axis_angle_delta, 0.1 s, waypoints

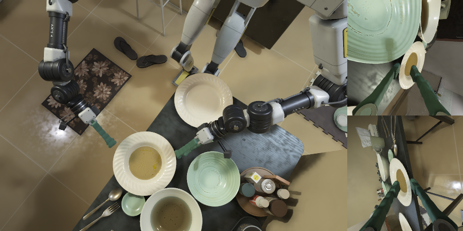R 722 -26 69, 22 82 -52, -4 -53 -85, 31. L 594 231 73, 71 -32 -62, 52 -34 78, 32. Camera 689 239 1000, -21 -13 -97, -57 82 1

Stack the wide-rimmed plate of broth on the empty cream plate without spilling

right position: 0.1 0.7 -1.0; rotation: 0.16 -0.96 0.23 0.4
left position: 0.7 -0.1 -1.0; rotation: 0.20 -0.74 -0.64 0.7
